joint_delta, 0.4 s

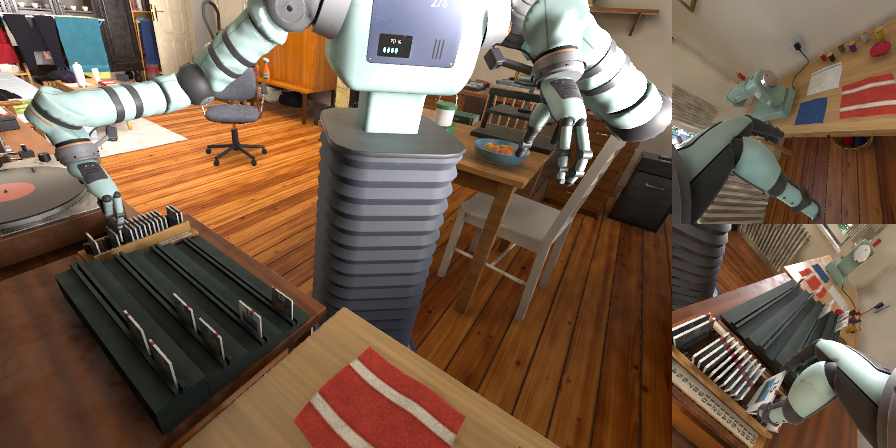R joints -22 45 37 83 110 -102 -50, 188 -597 848, -12 -11 -99, 72 67 -16, 31, tips 13 9 104, 13 67 105, 5 38 52. L joints 49 40 -41 136 94 -147 131, 389 113 1060, 0 0 -100, -100 0 0, 81, tips 13 10 103, 18 -89 104, 3 -90 105. Torso joints 328. Base. Camera 807 -256 1217, -84 15 -52, 13 99 7

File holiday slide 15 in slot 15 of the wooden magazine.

R507492495495487509496485t500508499i500492499m500500500 B500500500
